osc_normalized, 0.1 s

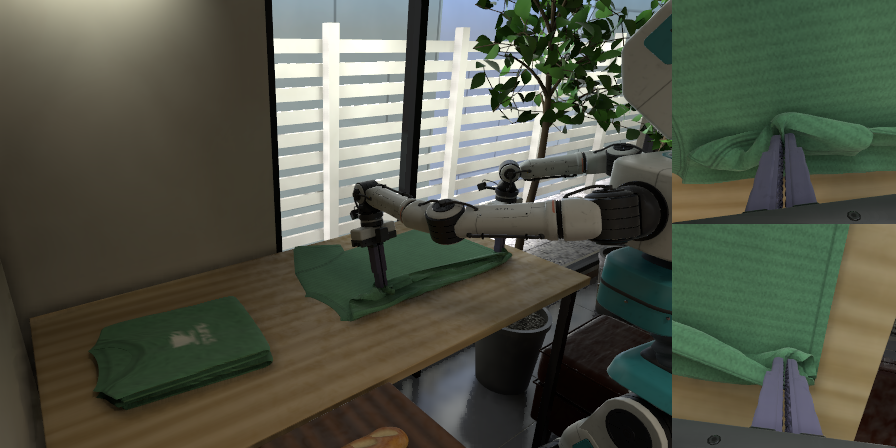R 565 -10 42, 0 -1 -100, 25 -97 1, 4. L 519 455 37, -26 -6 -96, 25 -97 -1, 4. Base. Camera -490 1043 658, 85 -38 -36, -40 -91 0

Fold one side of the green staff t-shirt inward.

[-0.006, -0.001, 0.010, 0.003, -0.006, 0.001, 0.99, -0.015, -0.003, 0.037, -0.001, -0.016, 0.000, 0.97, 0.000, 0.000, 0.000]
